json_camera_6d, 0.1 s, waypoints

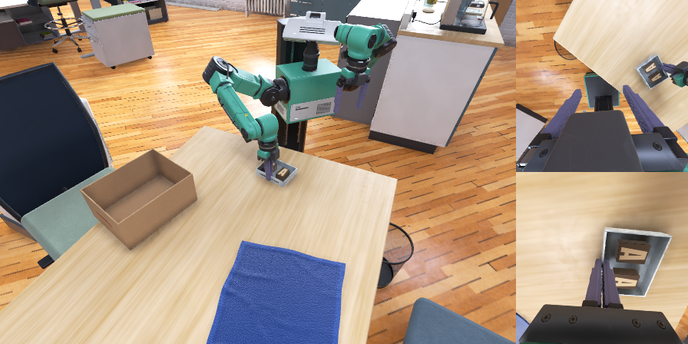R 44 17 1166, 7 77 63, 60 -54 60, 2. L 311 -225 1049, 0 74 67, -94 23 -25, 80. Camera 1551, 0 -75 -67
{"right": {"position": [0.044, 0.017, 1.166], "rotation": [-0.800, -0.337, 0.496, 0.596, -0.537, 0.597], "gripper": 0.002}, "left": {"position": [0.311, -0.225, 1.049], "rotation": [0.336, 0.628, -0.702, -0.942, 0.226, -0.248], "gripper": 0.080}}

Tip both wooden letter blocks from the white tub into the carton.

{"right": {"position": [0.044, 0.017, 1.165], "rotation": [-0.800, -0.336, 0.497, 0.597, -0.535, 0.598], "gripper": 0.000}, "left": {"position": [0.311, -0.225, 1.048], "rotation": [0.336, 0.627, -0.703, -0.942, 0.226, -0.248], "gripper": 0.080}}
